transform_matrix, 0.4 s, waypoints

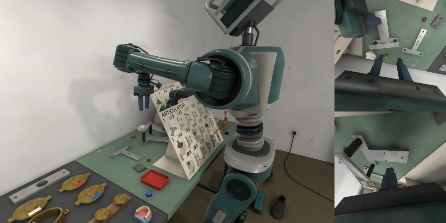R 432 -19 80, 4 54 -84, -85 -42 -31, 0. L 511 51 212, 7 1 -100, 0 100 1, 38. Base. Camera -141 768 510, 54 -78 -32, -82 -57 -1
right matrix: 0.518 -0.854 0.042 0.432 -0.733 -0.418 0.537 -0.019 -0.441 -0.309 -0.843 0.080; gripper: 0.000
left matrix: -0.997 -0.003 0.074 0.511 -0.003 1.000 0.007 0.051 -0.074 0.007 -0.997 0.212; gripper: 0.038
base: 0.000 0.000 0.000

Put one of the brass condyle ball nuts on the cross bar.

left matrix: -0.992 -0.004 0.127 0.601 -0.003 1.000 0.006 0.044 -0.127 0.006 -0.992 0.091
